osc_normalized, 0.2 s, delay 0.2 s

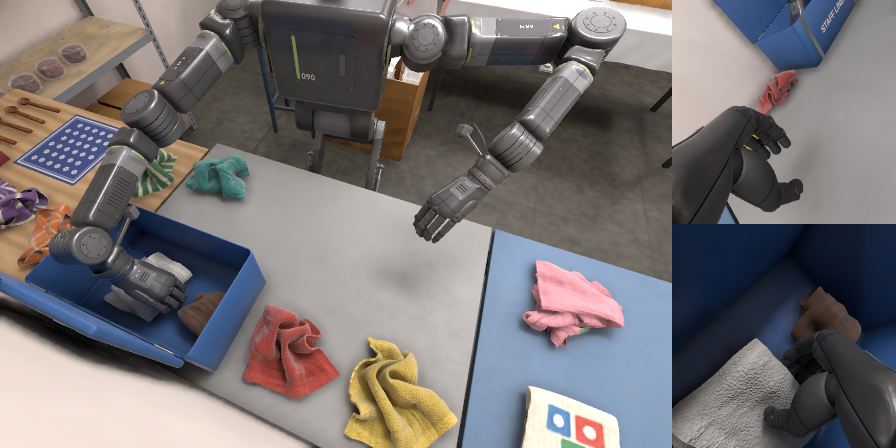R 623 -251 809, -1 -28 -96, 2 96 -28, 47, tips 15 16 124, 21 78 125, 4 78 125, -13 78 122, -27 80 109. L 365 319 923, 12 -13 -98, -70 69 -18, 40, tips 15 -20 124, 21 -74 125, 4 -74 125, -13 -75 122, -28 -77 109. Base. Camera 788 211 1514, -53 -14 -84, -24 97 0

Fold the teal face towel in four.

[0.001, 0.014, 0.012, 0.100, 0.001, 0.000, -0.08, 0.000, 0.000, 0.000, 0.000, 0.000, 0.000, 0.000, 0.000, 0.000, 0.000, 0.000, 0.000, 0.000, 0.000, 0.000, 0.000, 0.000, 0.000, 0.000, 0.000, 0.000, 0.17, 0.000, 0.000, 0.000, 0.000, 0.000, 0.000, 0.000, 0.000, 0.000, 0.000, 0.000, 0.000, 0.000, 0.000, 0.000, 0.000, 0.000, 0.000]
